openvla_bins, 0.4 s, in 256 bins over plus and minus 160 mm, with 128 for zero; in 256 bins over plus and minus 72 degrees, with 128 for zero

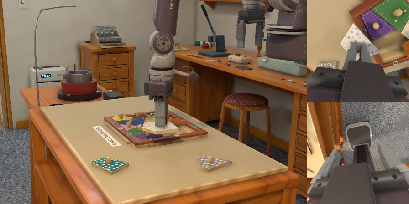R 351 -214 1507, 0 97 26, 77 -16 62, 94. L 22 54 1172, -1 97 26, 26 -25 93, 13. Base. Camera 1281, 0 -97 -26

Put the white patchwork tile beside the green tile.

128 128 128 128 128 128 255 134 121 155 128 183 142 0 128 128 128
